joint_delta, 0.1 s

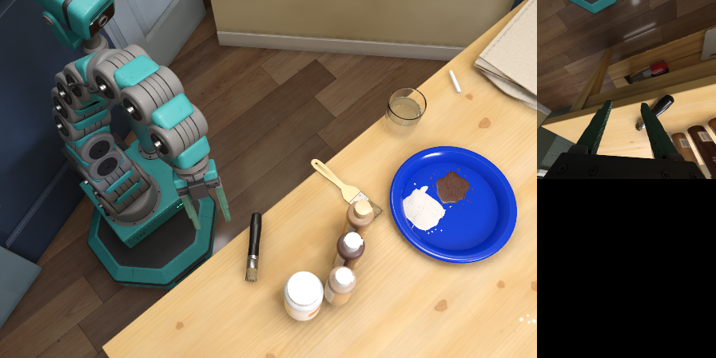R joints -4 -1 -9 13 7 36 36, 434 103 948, 39 -16 -91, 43 90 3, 52. Torso joints 209. Camera 790 12 1945, -32 22 -92, 65 76 -4

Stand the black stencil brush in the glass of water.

R474506482489473496592500
